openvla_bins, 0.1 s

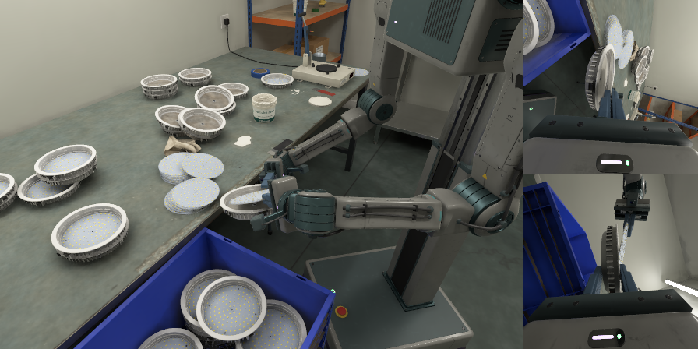R 13 48 931, -29 41 -86, -13 -91 -39, 31. L 15 58 769, -38 -4 92, -20 -97 -13, 1. Camera 1412, -1 -81 -59

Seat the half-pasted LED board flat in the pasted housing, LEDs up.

128 128 128 128 128 128 0 127 129 131 128 128 128 1
